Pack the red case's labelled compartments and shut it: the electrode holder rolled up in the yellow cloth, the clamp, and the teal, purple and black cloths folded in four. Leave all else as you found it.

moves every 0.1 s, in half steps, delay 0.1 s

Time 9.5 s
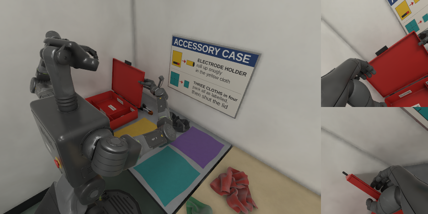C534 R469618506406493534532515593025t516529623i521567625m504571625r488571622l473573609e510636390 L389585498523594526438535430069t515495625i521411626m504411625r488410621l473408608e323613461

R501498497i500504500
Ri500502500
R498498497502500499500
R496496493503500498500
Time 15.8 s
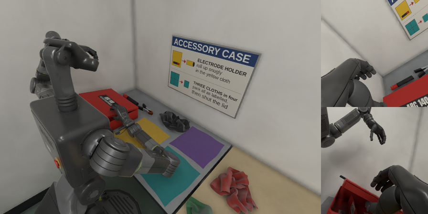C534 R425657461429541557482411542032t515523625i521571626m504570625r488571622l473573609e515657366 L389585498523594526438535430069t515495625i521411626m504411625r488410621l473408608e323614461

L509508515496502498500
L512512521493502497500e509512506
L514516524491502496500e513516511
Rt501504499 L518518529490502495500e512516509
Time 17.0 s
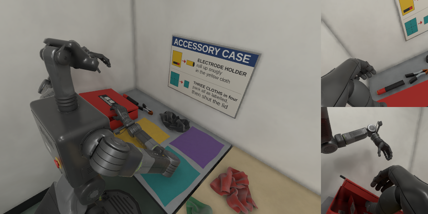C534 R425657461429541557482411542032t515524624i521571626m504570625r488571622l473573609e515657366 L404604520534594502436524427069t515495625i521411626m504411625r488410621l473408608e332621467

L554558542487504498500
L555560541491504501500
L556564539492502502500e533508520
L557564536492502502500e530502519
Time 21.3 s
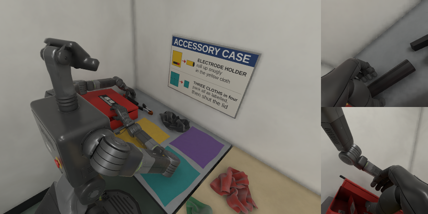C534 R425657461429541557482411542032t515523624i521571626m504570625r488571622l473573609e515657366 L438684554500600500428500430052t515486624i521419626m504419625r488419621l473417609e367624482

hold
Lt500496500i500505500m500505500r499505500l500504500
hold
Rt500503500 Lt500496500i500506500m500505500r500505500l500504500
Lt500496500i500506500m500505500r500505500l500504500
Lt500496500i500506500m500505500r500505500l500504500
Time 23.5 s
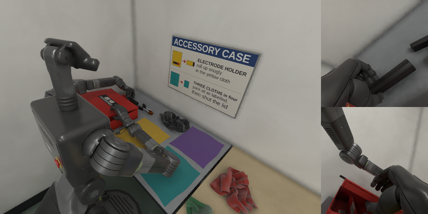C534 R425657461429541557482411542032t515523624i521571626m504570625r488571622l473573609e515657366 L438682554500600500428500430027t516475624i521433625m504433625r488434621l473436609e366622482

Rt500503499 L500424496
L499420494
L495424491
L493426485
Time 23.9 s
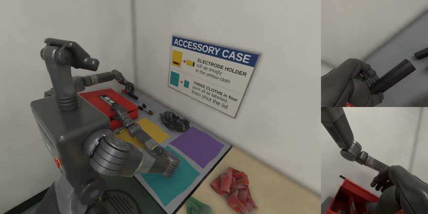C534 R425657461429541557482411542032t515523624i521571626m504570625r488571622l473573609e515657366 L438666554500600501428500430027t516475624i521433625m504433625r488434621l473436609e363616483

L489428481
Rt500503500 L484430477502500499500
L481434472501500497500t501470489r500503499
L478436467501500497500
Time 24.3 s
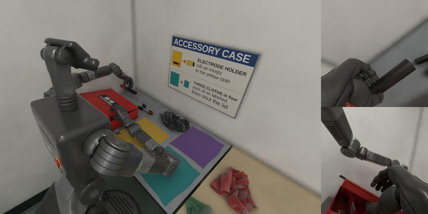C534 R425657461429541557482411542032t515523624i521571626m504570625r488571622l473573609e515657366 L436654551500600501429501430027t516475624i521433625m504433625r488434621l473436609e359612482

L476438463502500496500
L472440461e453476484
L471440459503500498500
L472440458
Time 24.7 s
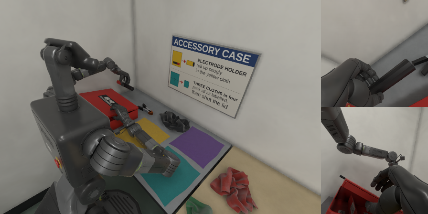C534 R425657461429541557482411542032t515523624i521571626m504570625r488571622l473573609e515658366 L429641543503600503429504430027t516475624i521433625m504433625r488434621l473436609e348607479

L471440457501500497500
L471440457502500496500
L470442458502500496500
L470444458
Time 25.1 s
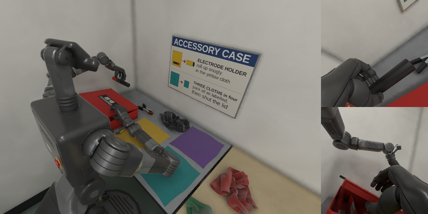C534 R425657461429541557482411542032t515523624i521571626m504570625r488571622l473573609e515657366 L424630536505600505429506430027t516475624i521433625m504433625r488434621l473436609e342605476

Rt500504500 L469446456501500497500
L468446454502500496500
L467448452503500498500
L466448451503500498500
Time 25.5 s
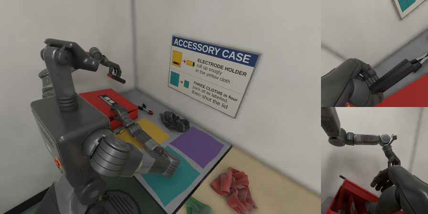C534 R426657461429541557482411542032t515523625i521571626m504570625r488571622l473573609e515657366 L418620527507600506429509430027t516475624i521433625m504433625r488434621l473436609e334602471

L466452451502500496500
Rt500505499 L463454450502500496500t500470489
L463454450503500498500
L463454450505500497500
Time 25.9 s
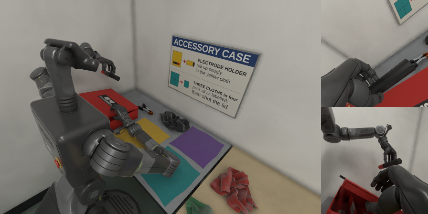C534 R425657461429541557482411542032t515523625i521571626m504570625r488571622l473573609e515657366 L409609516509599509430513430027t516475624i521433625m504433625r488434621l473436609e325600463

L466454451502500496500
Rt500504499 L463454450502500496500
L463454450502502496500
L466454451503502498500
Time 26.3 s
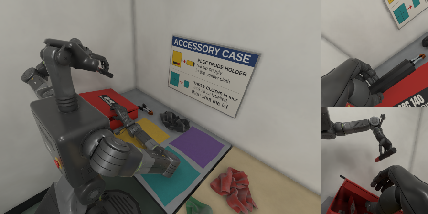C534 R425657461429541557482411542031t515524625i521571626m504570625r488571622l473573609e515657366 L402601508512599511430516430027t516475624i521433625m504433625r488434621l473436609e320600458

L468456454503500498500
Rt500503499 L470460458502500496500
L477468465
L483476473502500499500
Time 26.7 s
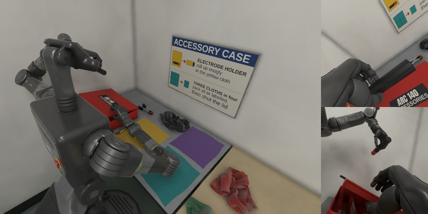C534 R425657461429541557482411542032t515524624i521571626m504570625r488571622l473573609e515657366 L395593499514598514430520431027t516475624i521433625m504433625r488434621l473436609e316600453

L492486486
L497492495
hold
L503496498
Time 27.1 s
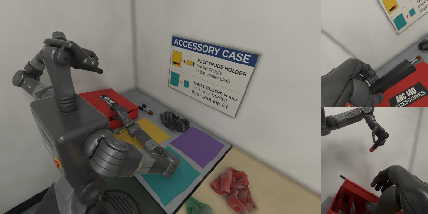C534 R425657461429541557482411542032t514523624i521571626m504570625r488571622l473573609e515657366 L392590495515598515430521431027t516475624i521433625m504433625r488434621l473436609e314600451

Rt501503500
R504494500
R505486501497500502500
R507476503492500507500
R508470505490500511500
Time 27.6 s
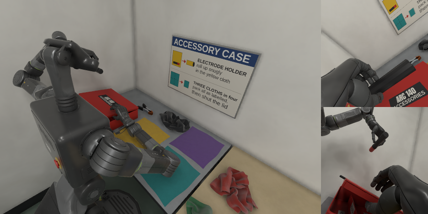C534 R426656462429541557483412544033t515522624i521571626m504570625r488571622l473573609e515657366 L393590495515598515430521431027t516475624i521433625m504433625r488434621l473436609e314600451

R511462507487500513500
R513454511483500518500
R518448515479500520500t500505499
R521446520477500523500
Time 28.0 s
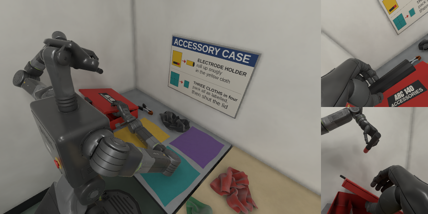C534 R427649463425540553491415552033t515522624i521571626m504570625r488571622l473573609e516656367 L393590495515598515430521431027t516475624i521433625m504433625r488434621l473436609e314600451

R525444522477500523500
R526448524477500523500
R529450525477500523500
R531452528475500524500 L502496499
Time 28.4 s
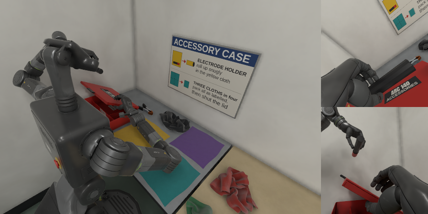C534 R431638468419535547505424565032t515523624i521571626m504570625r488571622l473573609e516653369 L393590495515598515430521431027t516475624i521433625m504433625r488434621l473436609e314600451

R533454531475500524500
R536458532477500523500
R537462534477500523500t501504500
R538464536476500522500
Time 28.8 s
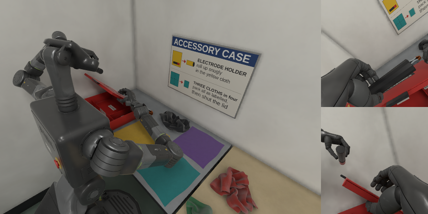C534 R438628475412527540518441579031t515524624i521571626m504570625r488571622l473573609e519646374 L393590495515598515430521431027t516475624i521433625m504433625r488434621l473436609e314600451

R539468537476500522500t501503500
R539470537477500523500e527418526
R540474539475502524500e536370532 Le501504502
R544478541475502524500t501502500e528350535
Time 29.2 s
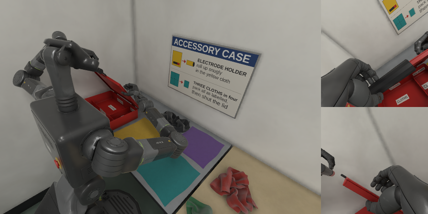C534 R445621482409519536526459587031t515525624i521571626m504570625r488571622l473573609e525628379 L393590495515598515430521431027t516475624i521433625m504433625r488434621l473436609e315600452

R548482541476500522500
R543486540477500521500t500501500
R541488536477500521500
R538492536477500521500 Lt500471490m501509497r499503499
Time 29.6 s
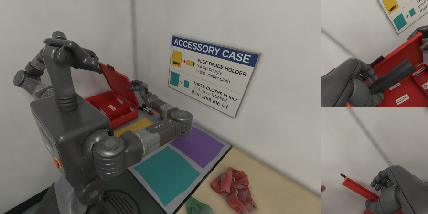C534 R454618491406510534531478592030t516525625i521571626m504570625r488571622l473573609e526604385 L393590495515598515430521431027t516475624i521433625m504433625r488434621l473436609e315601452

R537492534479500520500t499500500
R533496531481500519500
R531498528484502516500t499499500
R529498525486502515500
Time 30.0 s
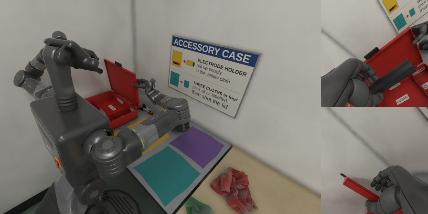C534 R460617497406503533532494594030t515525625i521571626m504570625r488571622l473573609e522596388 L393590495515598515430521431027t515475624i521433625m505432625r487434621l473436609e315601452

R524502521485500514500
R520500518488500512500t500499500
R516502516490500511500
R514502512492500507500
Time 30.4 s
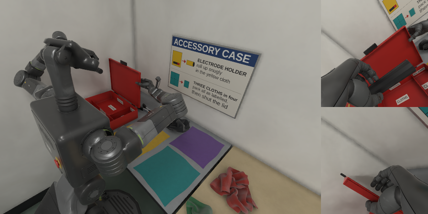C534 R466617503406496533533508594032t515524625i521571626m504570625r488571622l473573609e517593393 L393590495515598515430521431027t515475624i521433625m505432625r487434621l473436609e315601452

R512500509494500506500
R510498505494500506500
R508500505496500505500
R504500502497500502500e498510504
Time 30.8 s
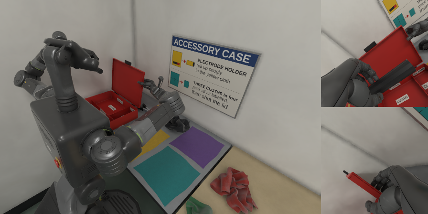C534 R468617505406493533532514594032t515523625i521571626m504570625r488571622l473573609e515592394 L393590495515598514430521431027t515475624i521433625m505432625r487434621l473436609e315601452

R504500500
hold
hold
hold
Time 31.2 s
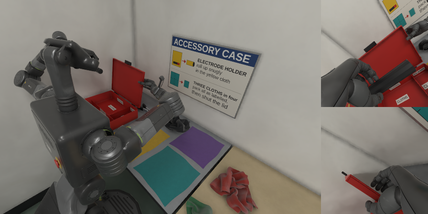C534 R469618506406493533532515594032t515523625i521571626m504570625r488571622l473573609e515594394 L393590495515598514430521431027t515475624i521433625m505432625r487434621l473436609e315601452

hold
hold
hold
R498496497
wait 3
R506498491t500499500i500501500m500502500r499501500l500501500
R513498483t500498500i500502500m500503500r499502500l500502500
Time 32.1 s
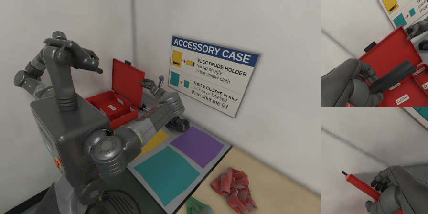C534 R469618506406493533532515594032t515523625i521571626m504570625r488571622l473573609e515594394 L393590495515598514430521431027t515475624i521433625m505432625r487434621l473436609e315601452

R522496475501502502500t500496500i500504500m500504500r500504500l500504500
R531496470t500498500i500502500m500502500r500502500l500502500
R533498466t500495500i500505500m500505500r500505500l500505500
R533498466t500498500i500501500m500502500r500501500l500502500
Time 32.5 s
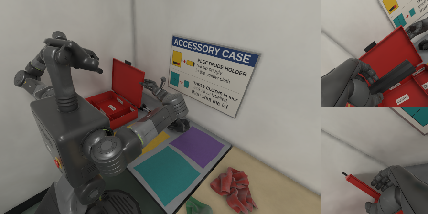C534 R473618502406492534533515593039t515520625i521574626m504574625r487575622l473576609e520593390 L393590495515598514430521431027t515475624i521433625m505432625r487434621l473436609e315601452

R531498467t500493500i500506500m500506500r500506500l500506500
R530498468498500501500t500498500i500501500m500501500r500501500l500501500
R523498472t500495500i500505500m500505500r500505500l500505500
R516498481
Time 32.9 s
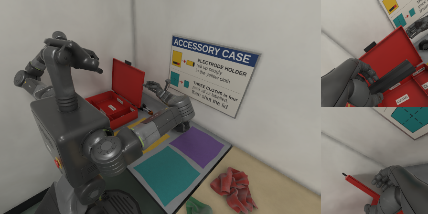C534 R479618496406492534533516593048t515515625i521578626m504579625r487579622l472581610e526592384 L393590495515598514430521431027t515475624i521433625m505432625r487434621l473436609e315601452

R509498488
hold
hold
hold
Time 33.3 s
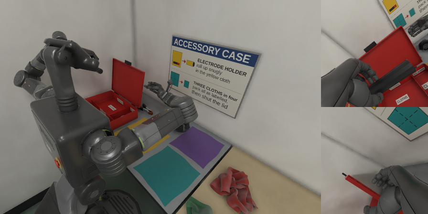C534 R482618493406492534533516593054t514513625i521581626m504582625r487582622l472584610e527591382 L393590495515598514430521431027t515475624i521433625m505432625r487434621l473436609e315601452

hold
R503494498500500504500
R507490496499502510500
R511486496499504517500
R515482493496506524500
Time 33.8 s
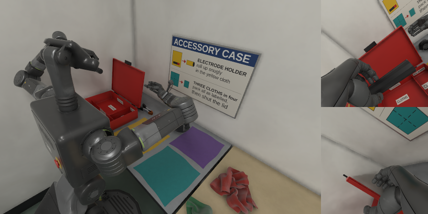C534 R483616493408487536533519593054t514513625i521581626m504582625r487582622l472584610e528592381 L393590495515598514430521431027t515475624i521433625m505432625r487434621l473436609e315601452

R519478493494508532500e510508489
R525472492492510537500e512506486 Lt502471490i499517495m500510496r501502500
R533468492492510545500e515510482
R539468488492510552500e517514478
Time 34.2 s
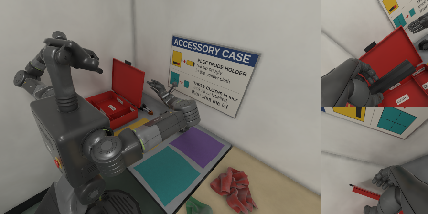C534 R487611493415469542533530589054t514512625i521581626m504582625r487582622l472584610e530593379 L393590495515598514430521431027t515475624i521433625m505432625r487434621l473436609e315601452

R547466485492512556500e519516474
R555466483491514562500e522520470
R562470479487514568500e523520465
R567474476488512573500e524524462
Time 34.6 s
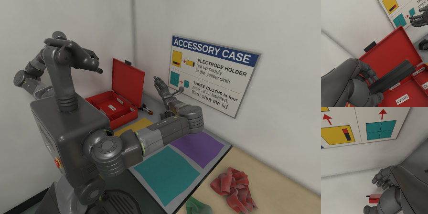C534 R500603490443437553521552583054t515512625i521581626m504582625r487582622l472584610e536597371 L393590495515598514430521431027t515475624i521433625m504432625r487434622l473436609e315601452

R572476473490512576500e521522462
R576486468487510580500
R578488462489510582500
R576500459488510584500
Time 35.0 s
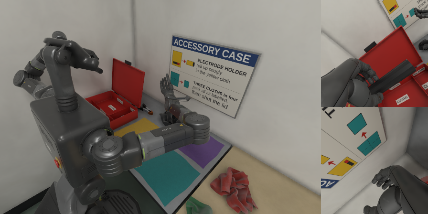C534 R515599485483423562498563578054t515512625i521581626m504582625r487582622l472584610e539601364 L393590495515598514430521431027t515475624i521433625m504432625r487434622l473436609e315600452

R574504456490508588500e520524448
R566510451490506588500e518526445
R560516445491506590500e516526441
R552516443493506589500e513520441
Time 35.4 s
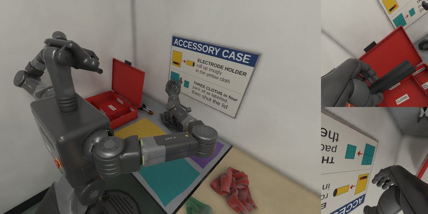C534 R532601476533434567463557574054t515512625i521581626m504582625r487582622l472584610e544605353 L393590495515598514430521431027t515475624i521433625m504432625r487434622l473436609e315601452

R548518443496506591500e511518444
R546512444500510593500e508512451
R546512449504516596500
R543514451505524602500
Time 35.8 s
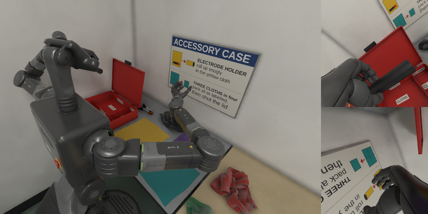C534 R545606463573476564439519577054t515512625i521581626m504582625r487582622l472584610e546609340 L393590495515598515430521431027t515475624i521433625m504432625r487434622l473436609e315601452

R538520451506530604500
R529526452504534600500
R518532449502534597500
R503534447499534592500
